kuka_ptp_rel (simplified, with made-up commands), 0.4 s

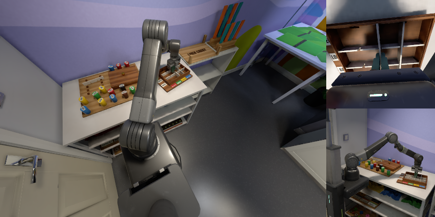R joints 37 68 48 0 63 -49, 568 -463 50, 1 0 -100, 21 -98 0, 3. Torso joints 534. Base. Camera -107 -32 720, 46 -22 -86, -44 -90 0

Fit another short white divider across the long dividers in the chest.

PTP_REL {A1 0.00, A2 0.95, A3 0.04, A4 0.00, A5 -0.99, A6 0.00}
GRIP(0.1)
